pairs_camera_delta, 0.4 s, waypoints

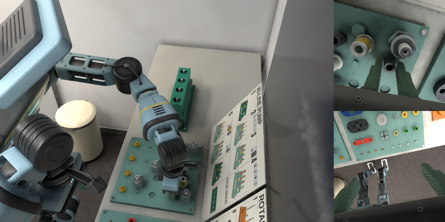R -192 199 669, 1 73 69, -17 68 -71, 110. L 20 270 1105, 2 73 69, -16 68 -72, 25. Base. Camera 982, -1 -72 -69

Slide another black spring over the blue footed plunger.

R: position x=+0 y=+0 z=+0 | L: position x=+0 y=-3 z=-2 grip=-25 | base forward=+0 left=+0 turn_left=+0.0
